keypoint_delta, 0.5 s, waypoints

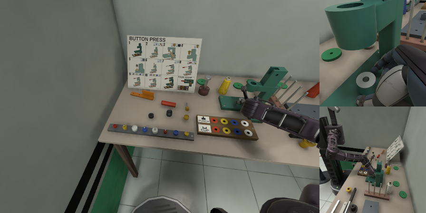R 424 473 457, -8 70 71, 99 -2 13, 29, tips 13 11 105, 12 68 105, 5 36 62, -8 34 55, -18 33 49. Base. Camera 512, 0 75 67, 100 0 0

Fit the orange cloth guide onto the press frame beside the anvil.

R502474449494501496493501500t500500500i500501500m500500500r500500500l500500501 B500500500
